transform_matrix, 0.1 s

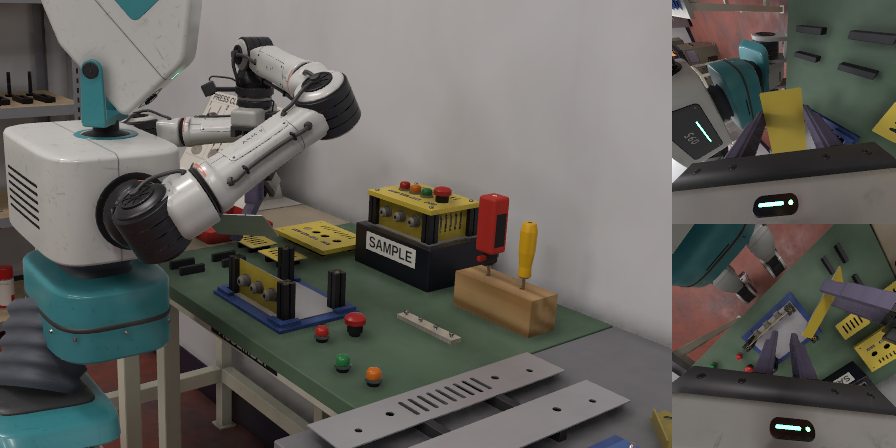R 355 22 209, 0 0 -100, 74 67 0, 23. L 367 152 119, -65 -39 -65, 64 17 -75, 69. Base. Camera -399 -1337 598, 55 79 -27, 83 -56 3
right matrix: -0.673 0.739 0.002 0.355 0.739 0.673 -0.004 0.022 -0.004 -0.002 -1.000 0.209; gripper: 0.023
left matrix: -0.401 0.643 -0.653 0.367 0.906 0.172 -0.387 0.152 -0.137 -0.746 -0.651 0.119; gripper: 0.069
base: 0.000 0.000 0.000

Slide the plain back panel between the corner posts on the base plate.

right matrix: -0.672 0.741 0.001 0.355 0.741 0.672 -0.003 0.022 -0.003 -0.002 -1.000 0.209
left matrix: -0.464 0.535 -0.705 0.360 0.876 0.161 -0.455 0.131 -0.130 -0.829 -0.544 0.128; gripper: 0.059
